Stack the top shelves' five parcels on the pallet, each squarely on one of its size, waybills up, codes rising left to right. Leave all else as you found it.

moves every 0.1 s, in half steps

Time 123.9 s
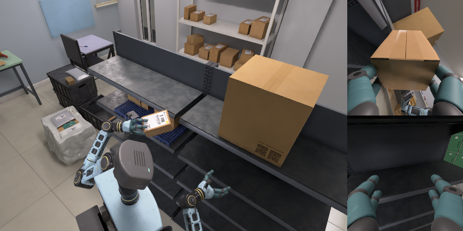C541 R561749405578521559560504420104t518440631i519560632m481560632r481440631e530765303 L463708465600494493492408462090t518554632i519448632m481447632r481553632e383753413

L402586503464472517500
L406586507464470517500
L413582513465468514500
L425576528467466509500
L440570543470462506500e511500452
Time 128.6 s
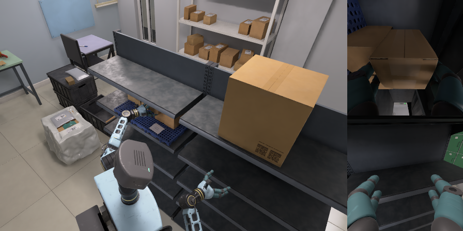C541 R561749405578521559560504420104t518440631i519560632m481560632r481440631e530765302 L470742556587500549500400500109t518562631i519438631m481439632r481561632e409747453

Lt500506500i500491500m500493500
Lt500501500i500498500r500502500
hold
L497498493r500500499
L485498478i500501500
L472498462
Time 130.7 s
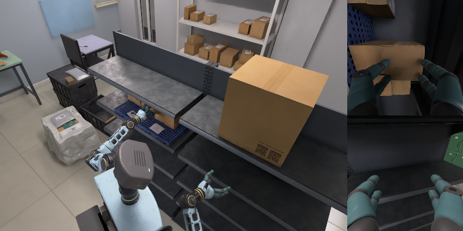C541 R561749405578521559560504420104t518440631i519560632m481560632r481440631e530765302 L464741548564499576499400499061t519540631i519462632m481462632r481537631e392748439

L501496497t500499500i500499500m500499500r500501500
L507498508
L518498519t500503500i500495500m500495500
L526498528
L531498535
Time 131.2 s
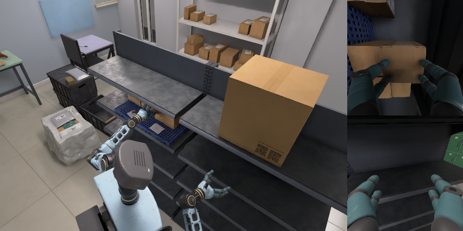C541 R561749405578521559559504420104t518440631i519560632m481560632r481440631e530765302 L466741550564499576499400499060t519538631i519462632m481462631r481538631e394748442

L532498537
L532496537
L531496535
L527496530
L518498519
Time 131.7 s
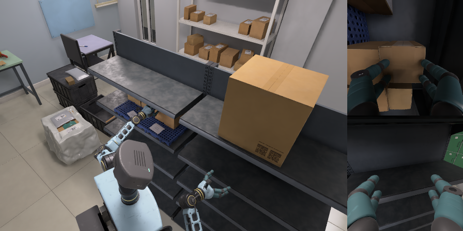C541 R561749405578521559559504420104t518440631i519560632m481560632r481440631e530765302 L473741559564499576499400499061t519539631i519461631m481461631r481538631e403748449

hold
hold
hold
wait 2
L475498471
L450500445t500506500i500494500m500494500r500507500
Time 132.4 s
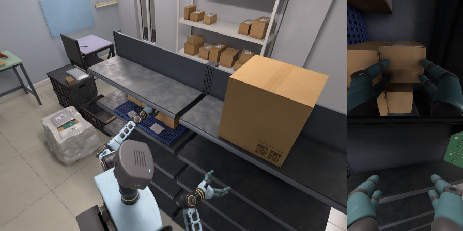C541 R561749405578521559559504420104t518440631i519560632m481560632r481440631e530765302 L474741560564499577499400500061t519539631i519461631m481461631r481538631e404748449

L419504422499504498500t500518500i500482500m500482500r500519500
L399506415500506496500t500526500i500473500m500473500r500527500
L386508414501510493500
L383508413504510490500r500514499
L396502402511508489500i500495499
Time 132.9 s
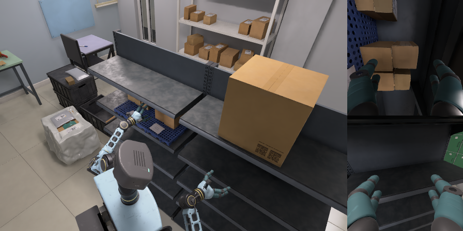C541 R561749405578521559559504420104t518440631i519560632m481560632r481440631e530765302 L454743544567498574496400500112t518565631i519435632m481435632r481564632e395756431

L410492389519504488500t500501500
L424478390522504491500
L436470405521506494500
L455474436514508497500
L476484467508506499500
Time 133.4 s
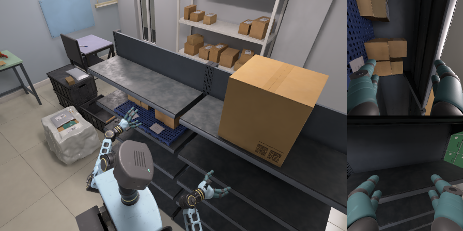C541 R561749405578521559559504420104t518440631i519560632m481560632r481440631e530765303 L439739525569486571491401489112t518566631i519434631m481434631r481566631e396764411

hold
hold
hold
hold
hold
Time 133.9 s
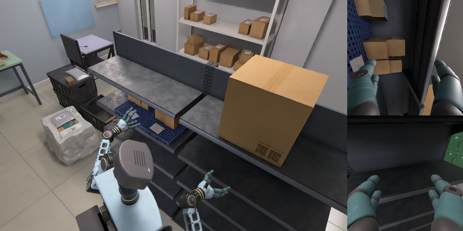C541 R561749405578521559560504420104t518440631i519560632m481560632r481440631e530765303 L438739524570484569490401488112t518566631i519434631m481434631r481566631e397764411

hold
hold
hold
hold
hold
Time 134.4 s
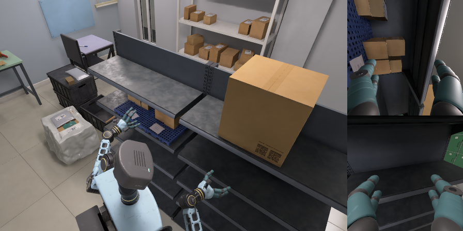C541 R561749405578521559559504420104t518440631i519560632m481560632r481440631e530765303 L438739524570484569490401487112t518566631i519434631m481434631r481566631e397764411

L500498496
hold
hold
hold
hold
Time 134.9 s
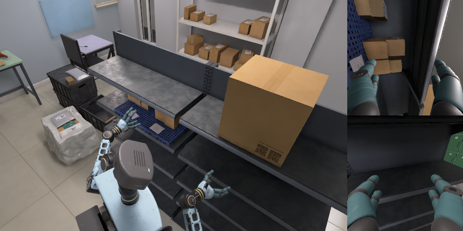C541 R561749405578521559560504420104t518440631i519560632m481560632r481440631e530765303 L438739524570484569490401487112t518566631i519434631m481434631r481566631e397764411

done
